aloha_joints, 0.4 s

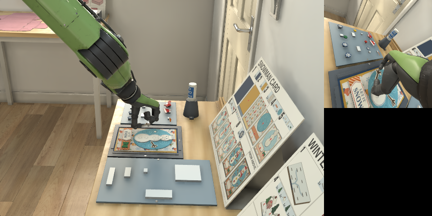R joints -27 43 87 -51 81, 273 -524 25, -7 -5 -100, 52 -85 1, 20, tips 16 22 106, 17 70 108, 7 44 67, -10 41 60. Torso joints 854. Base. Camera -818 -428 645, 89 -12 -45, -12 -99 2
[-0.472, 0.754, 1.519, -0.889, 1.406, 0.21, 0.016, 0.022, 0.106, 0.017, 0.070, 0.108, 0.007, 0.044, 0.067, -0.010, 0.041, 0.060, 0.854, 0.000, 0.000, 0.000]

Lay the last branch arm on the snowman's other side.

[-0.529, 0.807, 1.455, -0.647, 1.204, 0.18, 0.017, 0.023, 0.106, 0.018, 0.066, 0.107, 0.007, 0.044, 0.067, -0.010, 0.041, 0.060, 0.854, 0.000, 0.000, 0.000]
